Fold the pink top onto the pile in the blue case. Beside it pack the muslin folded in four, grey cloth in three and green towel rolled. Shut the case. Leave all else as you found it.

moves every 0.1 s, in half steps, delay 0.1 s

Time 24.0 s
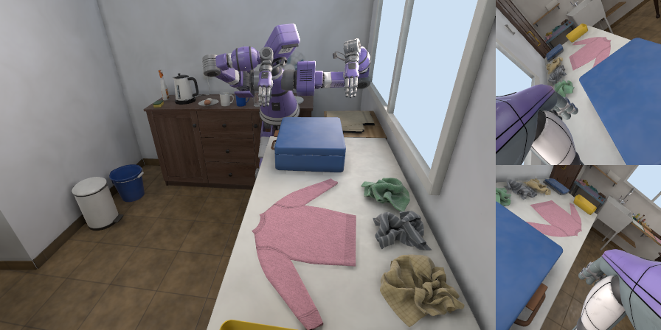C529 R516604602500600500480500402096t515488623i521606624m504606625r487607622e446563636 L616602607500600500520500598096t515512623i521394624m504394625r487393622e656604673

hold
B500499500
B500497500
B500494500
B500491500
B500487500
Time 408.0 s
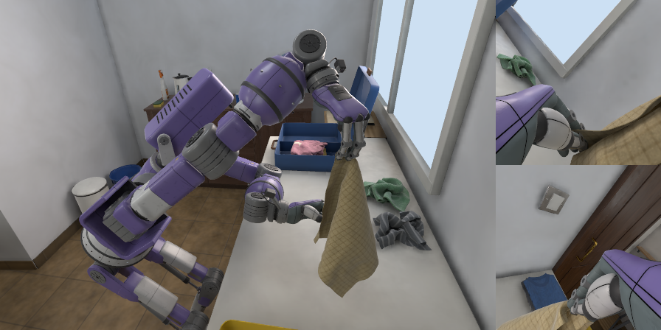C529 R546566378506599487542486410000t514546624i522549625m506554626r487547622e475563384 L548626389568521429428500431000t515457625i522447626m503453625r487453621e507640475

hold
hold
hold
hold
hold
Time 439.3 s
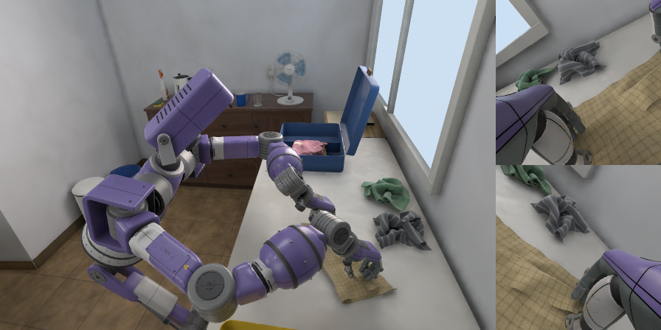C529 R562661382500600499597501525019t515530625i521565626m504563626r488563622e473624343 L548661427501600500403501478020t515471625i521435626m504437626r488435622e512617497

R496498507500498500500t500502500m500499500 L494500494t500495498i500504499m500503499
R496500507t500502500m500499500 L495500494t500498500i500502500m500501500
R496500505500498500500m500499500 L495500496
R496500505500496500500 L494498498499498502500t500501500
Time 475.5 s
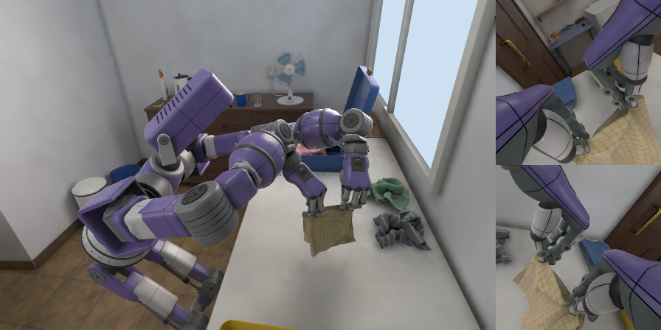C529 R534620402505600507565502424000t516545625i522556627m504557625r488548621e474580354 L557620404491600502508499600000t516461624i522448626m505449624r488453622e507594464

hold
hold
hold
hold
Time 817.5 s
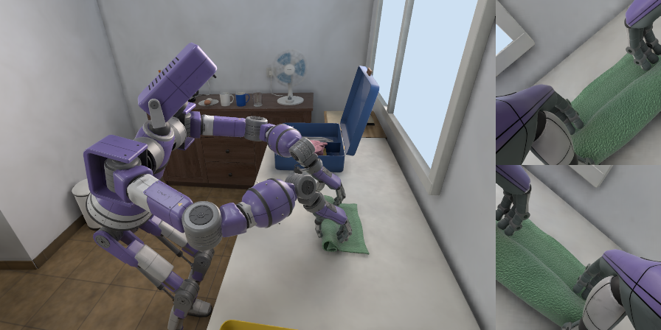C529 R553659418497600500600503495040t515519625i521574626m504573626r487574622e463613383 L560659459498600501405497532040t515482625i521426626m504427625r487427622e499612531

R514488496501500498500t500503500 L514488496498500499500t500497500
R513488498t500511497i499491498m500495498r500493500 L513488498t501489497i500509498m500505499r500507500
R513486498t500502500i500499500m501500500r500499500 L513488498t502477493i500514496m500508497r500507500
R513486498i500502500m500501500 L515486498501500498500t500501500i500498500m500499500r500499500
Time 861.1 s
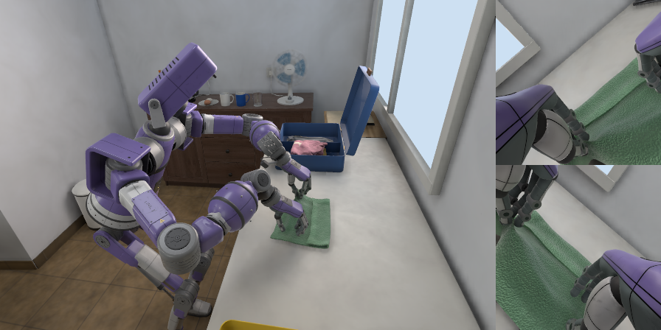C529 R522661429500600499600500497032t513523623i523569626m503570626r488570621e450619371 L535653465503600500406503533000t514462625i522448626m503449625r488453622e494614547

R500512500i499500500
R500510500
R500510500
R500508500t501501501
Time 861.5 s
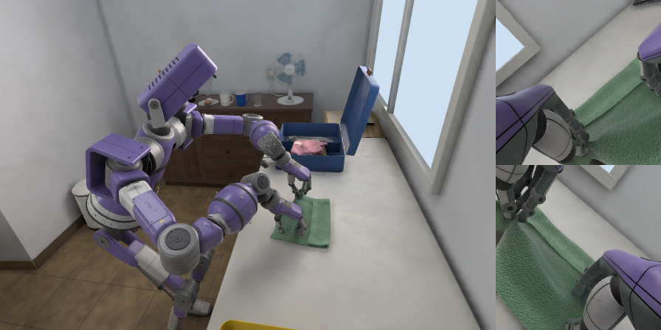C529 R522663429500600500600500497031t514523624i522569626m504570626r488570621e450620371 L535653465503600500406503533000t514462625i522448626m503449625r488453622e494614547

R500508500
R500506500
R500504500
hold
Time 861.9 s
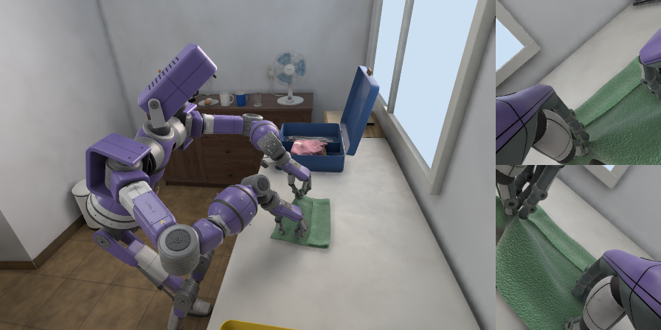C529 R522664429500600500600500497031t514524625i522569626m504570626r488570621e450620371 L535653465503600500406503533000t514462625i522448626m503449625r488453622e494614547

Ri499500500
Ri499500499
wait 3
R500502500
R500506500
hold
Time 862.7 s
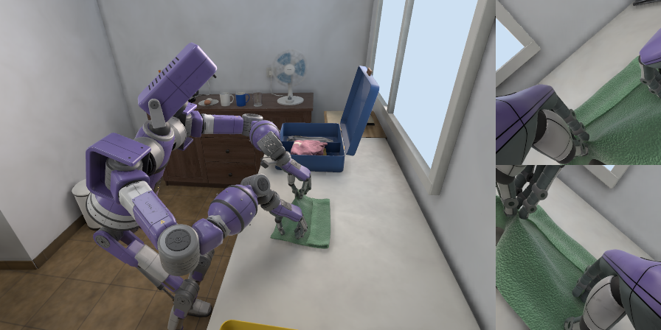C529 R522664429500600500600500497031t515524625i521569625m504570626r488570621e449620371 L535653465503600500406503533000t514462625i522448626m503449625r488453622e494614547

R500506500t501500500
hold
R500506500i500500501
hold
R500508500
Rt501501499
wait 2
Rt501501500
Ri500497500m500498500r500499500
Rt500503501i500494500m500495500r500496500
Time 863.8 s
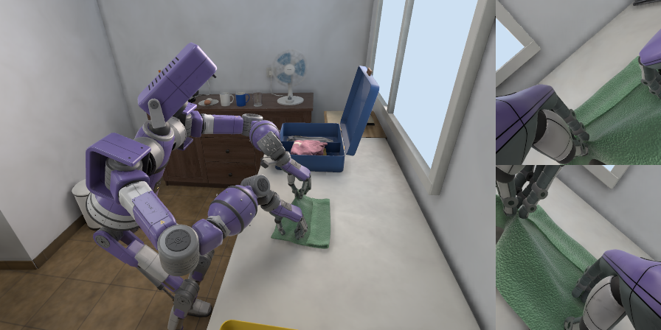C529 R522665429500600500600500497029t515525624i521568626m504569625r488570621e449621371 L535653465504600500406503533000t514462625i522448626m503449625r488453622e494614547

Ri500494500
Rt500504500i500493499m500495500r500496500
Rt500506500i500493500m500495500r500496500
Ri500494500m500495500r500496500
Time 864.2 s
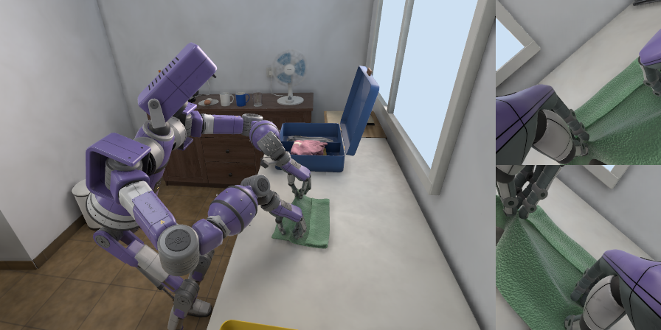C529 R522665429500600500600500497018t515528625i521560626m504562625r488565621e449621371 L535653465504600500406503533000t514462625i522448626m503449625r488453622e494614547

Rt500505500i500495500m500495500r500496500
Rt500506499i500493499m500495500r500496500
Rt500506500i500494500m500495500r500496500
Ri500494500m500495500r500496500
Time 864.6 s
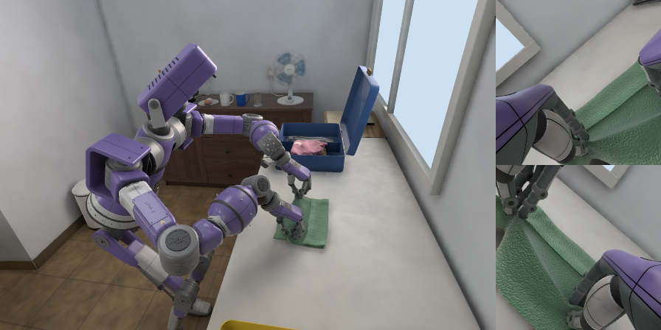C529 R522665429500600500600500497007t515533625i521554626m504556625r488559621e449621371 L535653465504600500406503533000t514462625i522448626m503449625r488453622e494614547

Rt500506500i500494499m500495500r500496500
Ri500494498m500494500r500495500
Rt500503499i500497499m500494500r500495500
Rt500506499m500497499r500495500
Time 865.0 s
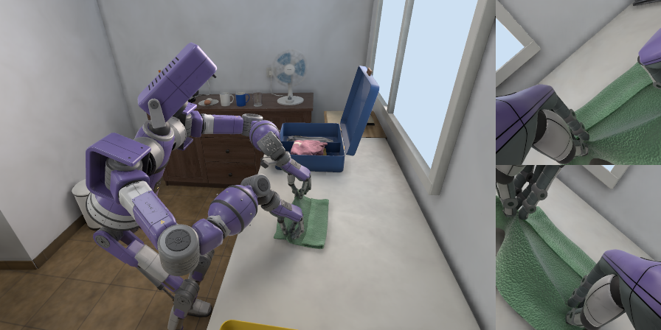C529 R522664429500600500600500497004t515533626i521551626m503552627r488554622e450621371 L535653465504600500406503533000t514462625i522448626m503449625r488453622e494614547

R498508499t501518495i499491497m501495497r500493500
Rt502531488i498483493m501492495
Rt504541479i497476488m501488493
hold
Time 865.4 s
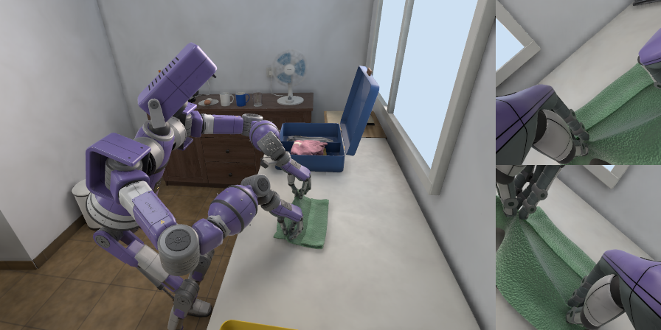C529 R522664429500600500600500497002t515535625i520551626m503552626r488547622e450621371 L535653465503600500406503533000t514462625i522448626m503449625r488453622e494614547

hold
Rt505540480
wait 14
R506498495500500500500
R511486493 L500498500498502499500
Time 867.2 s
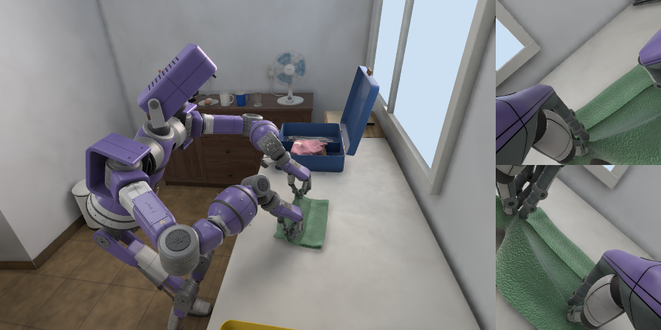C529 R522664429500600500600500497001t516535625i521551626m501551625r488547622e450621371 L535653465504600500406503533000t514462625i522448626m503449625r488453622e494614547

R514472488499502497500 L500496500
R514458490499502496500 L497492501500504500500
R509454490499502496500 L496488501
R507454492 L496486501497502501500
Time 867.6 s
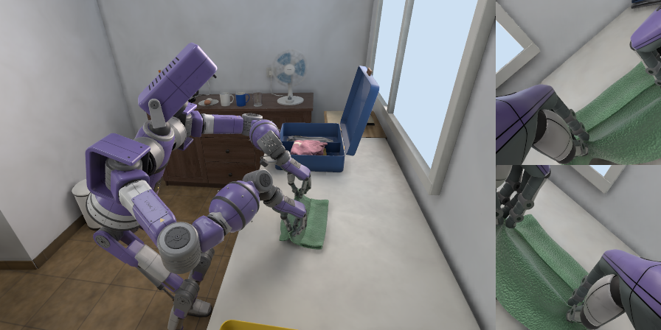C529 R525658427502600499600498496001t516536625i521551626m501551625r488547622e450619371 L535652465504600500407504535000t514462625i522448626m503449625r488453622e494614548

R502452494501502498500 L494482500498502499500
R499452497499502496500 L491476501
R491454501 L489466503e503478505
R489458503i497475488 L488460505
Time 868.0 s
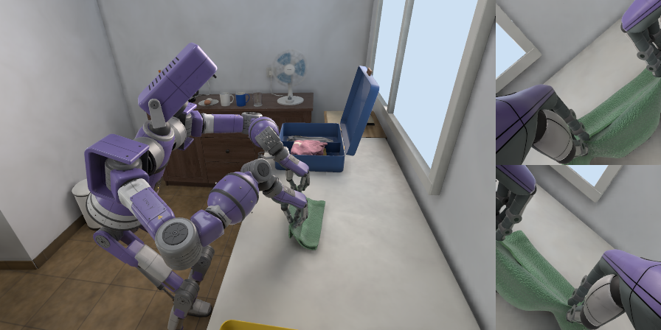C529 R525647426504600499600496495001t516536625i521552626m501551625r488547622e451614370 L533647465504600499407504536000t514462625i522448626m503449625r488453622e494611549

R489468503 L488462505501500498500
R489478501500500500500e499484496 L491470501
R494488500 L496484501
hold
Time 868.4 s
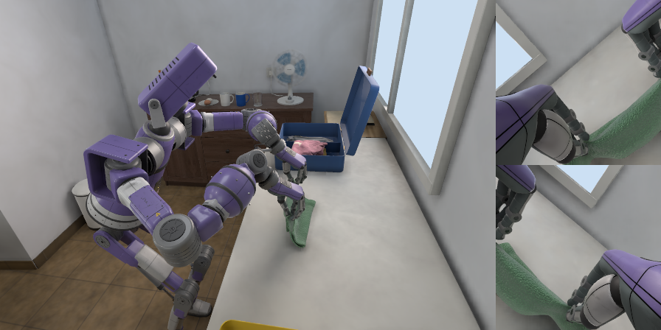C529 R523642426505600499600495495001t516535625i522551626m501551625r488547622e451611369 L531641466505600499407505536000t514462625i522448626m503449625r488453622e495609549

hold
R500500500
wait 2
R491486501499500497500 L491486503498500499500
R482468505 L482472505
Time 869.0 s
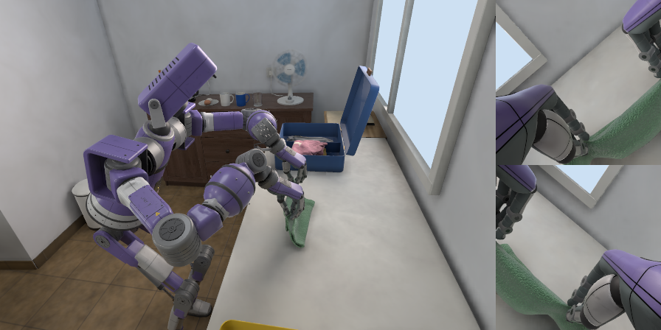C529 R523642426505600499600495495001t516535625i522551626m501551625r488547622e451611369 L531640466505600499407505536000t514462625i522448626m503449625r488453622e495608549

R475452507499500497500 L475456507499500497500
R470444508499500497500 L471450506
R471440506499500496500 L471444506499500496500
R475438507 L473442506e502468501
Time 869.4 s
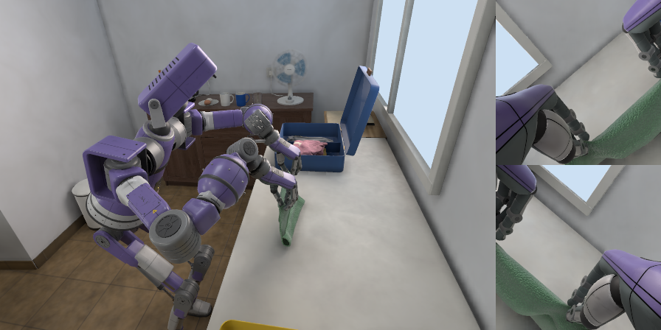C529 R517630428508600498600492495000t516535625i522551626m501551625r488547621e451606368 L525630467507600497407508536000t514462625i522448626m503449625r488453622e495604550

R477440505501500498500 L477440505501500498500e503462499
R479436506499500497500 L479438506501500498500
R482434503e504456501 L480436504
R484438503e505460504 L484440503501500498500
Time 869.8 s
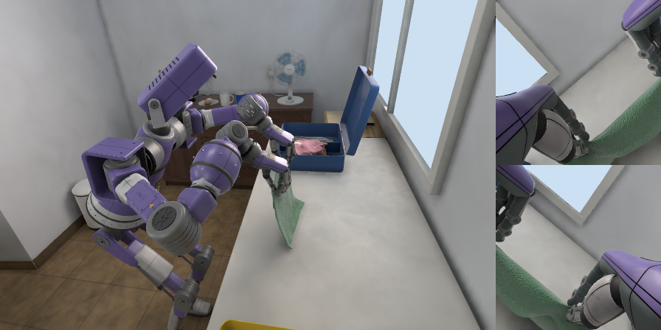C529 R512617429510600498599490495000t516535625i522551626m501551625r488547621e452599368 L521617468509600497407509536000t514462625i522448626m503449625r488453622e495597550

R487448502501500498500 L489446503
R491462501 L493460502
R496480501 L496480501500500500500
R500492500
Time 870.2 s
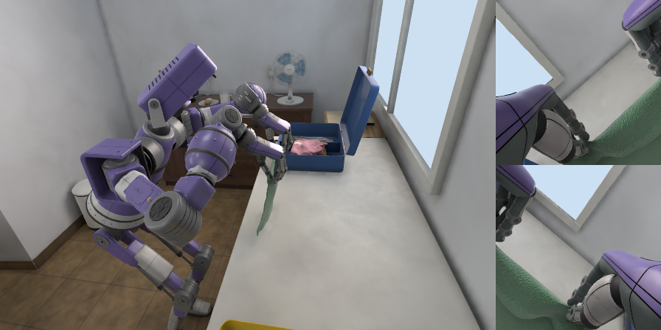C529 R510608429511599498599489495000t516536625i522551626m501551625r488547621e452594369 L519608469510599498407510536000t514462625i522448626m503449625r488453622e496592549

L500500500
hold
hold
hold
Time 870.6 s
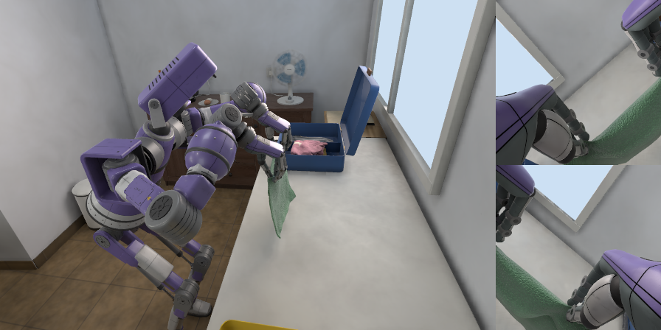C529 R510608429511599498599489494000t516536625i522551626m501551625r488547621e452594369 L519608469510599498407510536000t514462625i522448626m503449625r488453622e496592549

hold
hold
hold
hold
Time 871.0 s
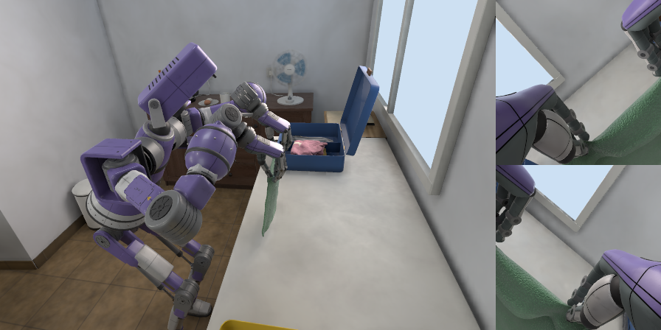C529 R510608429511599498599489495000t516536625i522551626m501551625r488547621e452594369 L519608469510599498407510536000t514462625i522448626m503449625r488453622e496592549

hold
hold
hold
hold
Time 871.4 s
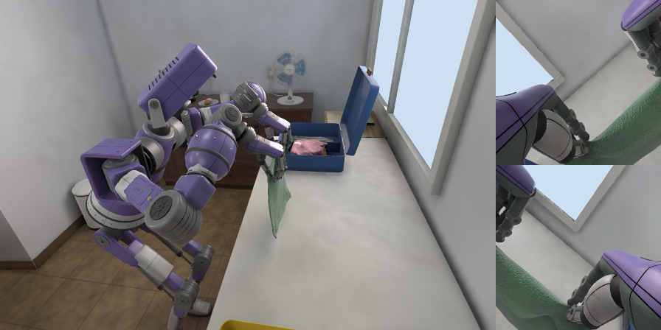C529 R510608429511599498599489495000t516536625i522551626m501551625r488547621e452594369 L519608469510599498407510536000t514462625i522448626m503449625r488453622e496592549

hold
hold
hold
hold
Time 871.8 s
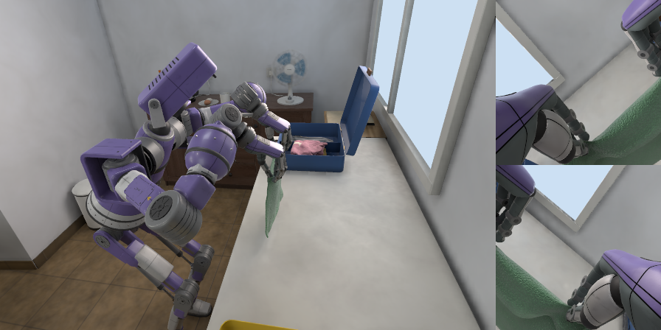C529 R510608429511599498599489495000t516536625i522551626m501551625r488547621e452594369 L519608469510599498407510536000t514462625i522448626m503449625r488453622e496592549

hold
hold
hold
hold
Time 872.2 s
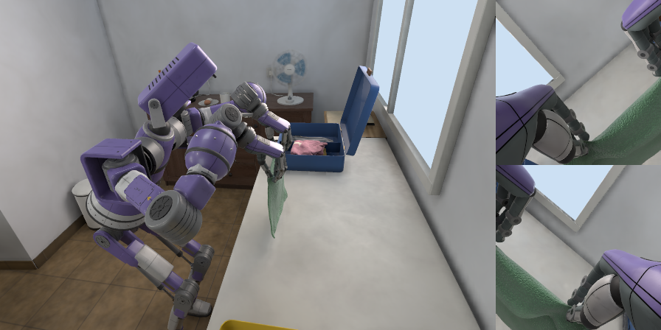C529 R510608429511599498599489495000t516536625i522551626m501551625r488547621e452594369 L519608469510599498407510536000t514462625i522448626m503449625r488453622e496592549

hold
hold
hold
hold
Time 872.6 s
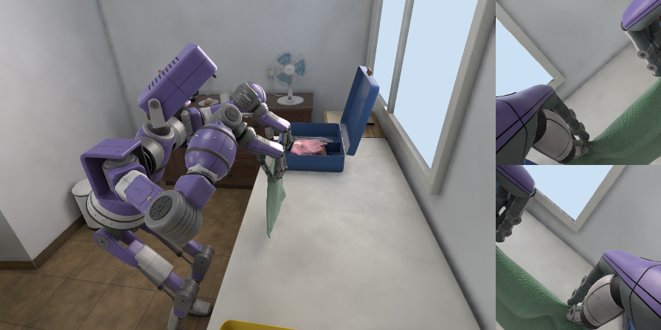C529 R510608429511599498599489494000t516536625i522551626m501551625r488547621e452594369 L519608469510599498407510536000t514462625i522448626m503449625r488453622e496592549

hold
hold
hold
hold
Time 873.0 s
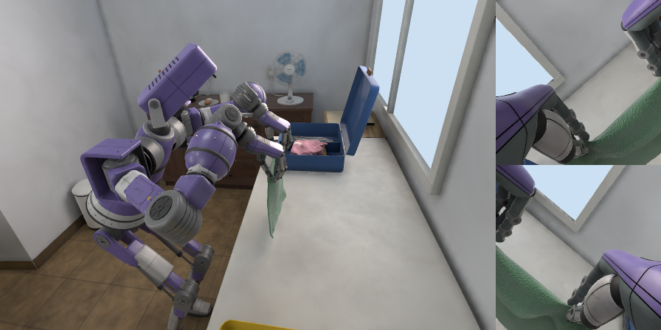C529 R510608429511599498599489494000t516536625i522551626m501551625r488547621e452594369 L519608469510599498407510536000t514462625i522448626m503449625r488453622e496592549

hold
hold
hold
hold
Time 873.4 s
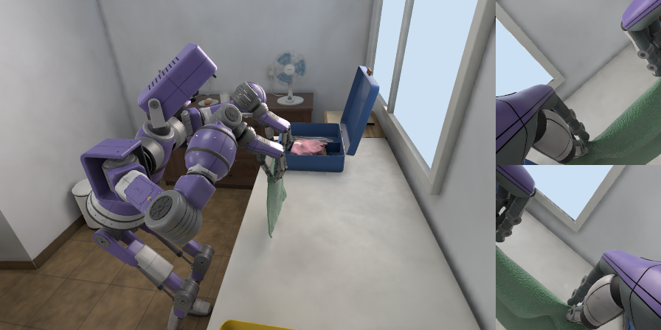C529 R510608429511599498599489495000t516536625i522551626m501551625r488547621e452594369 L519608469510599498407510536000t514462625i522448626m503449625r488453622e496592549

hold
hold
hold
hold
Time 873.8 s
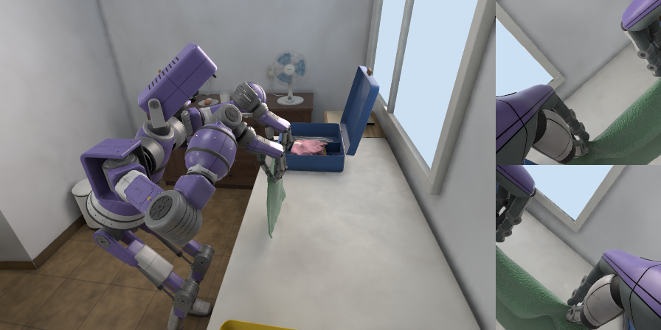C529 R510608429511599498599489495000t516536625i522551626m501551625r488547621e452594369 L519608469510599498407510536000t514462625i522448626m503449625r488453622e496592549

hold
hold
hold
hold
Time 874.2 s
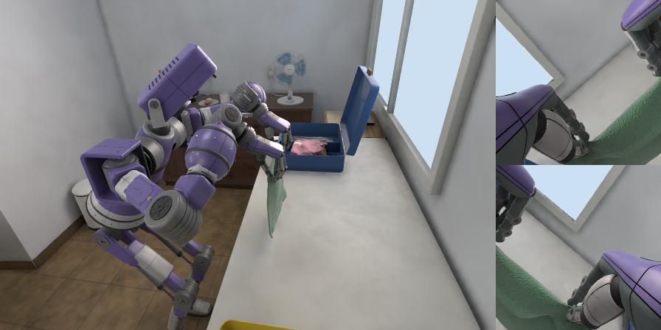C529 R510608429511599498599489495000t516536625i522551626m501551625r488547621e452594369 L519608469510599498407510536000t514462625i522448626m503449625r488453622e496592549

hold
R487506502 L488506505
R476514503 L477514505
R480526502497502501500 L480526504501500498500
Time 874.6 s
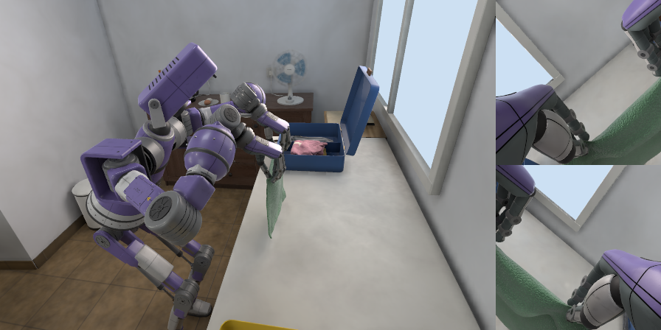C529 R508610430511599498599489494000t516536625i522551626m501551625r488547621e451595368 L517609469510599497407510536000t514462625i522448626m503449625r488453622e495592549

R494536500 L493538502
R514542496 L515542498
R530542491 L531540493
R541538490 L540538492
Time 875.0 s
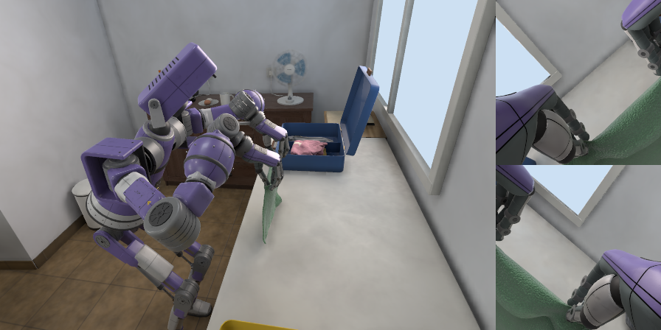C529 R510618429510599497599490494000t516536625i522551626m501551625r488547621e451599368 L519618469511599498407511536000t514462625i522448626m503449625r488453622e495597550

R541536490 L540536492
R541538490501500503500 L542538492501500503500
R541538490 L543536490501500504500e502510494
R543538490501500503500 L543536490
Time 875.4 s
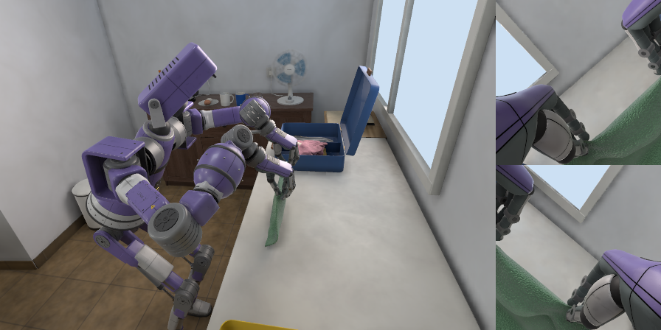C529 R518625427508600498599492494000t516536625i522551626m501551625r488547621e452604369 L527625467509600498407509536000t514462625i522448626m503449625r488453622e495601549

R543536490501500504500e506510506 L542536492499500502500
R543536490 L542538492501500504500
R543536490501500503500 L543536490
R541536490501500503500 L543536490501500503500
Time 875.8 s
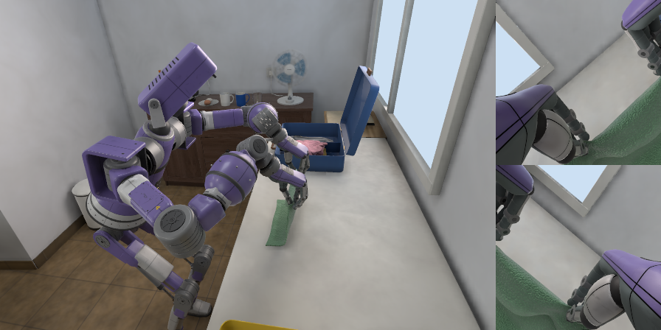C529 R527633425506600498600494494000t516536625i522551626m501551625r488547621e454606371 L536633465506600499407506536000t514462625i522448626m503449625r488453622e496604547

R543536488501500504500 L545536491501502503500
R543536490501500504500 L545536491501500504500
R543536490501500504500 L543536490500500506500
R541536490501500504500 L543534490500500506500
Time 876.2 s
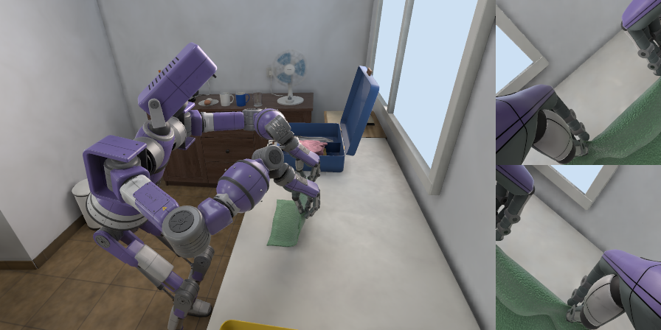C529 R536640423502600499600498494000t516535625i522551626m501551625r488547621e457609374 L544640463502600499407503536000t514462625i522448626m503449625r488453622e497608543

R543536488501500504500 L543536490501500504500
R543536490503500505500 L542536492501500504500
R543536490502500507500 L542536492502500507500
R541534490500500506500 L545534491502500507500
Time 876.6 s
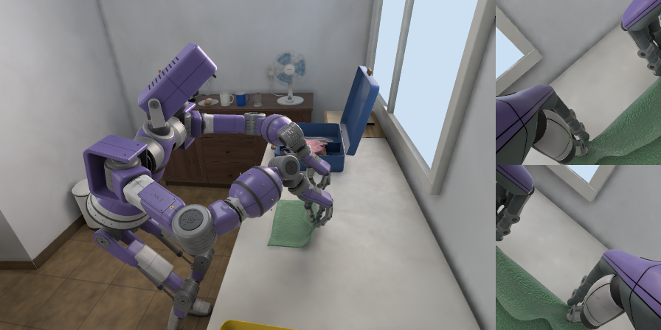C529 R544648421497600500600503494000t516535625i522551626m501551625r488547621e460612379 L553648461498600500407498536000t514462625i522448626m503449625r488453622e498610537

R543536490501500504500e523500528 L545536489501500504500
R541536490501500504500 L543536490501500504500
R542536488501500504500 L542536492501500504500
R543536490501500504500 L542536492501500504500e504500459
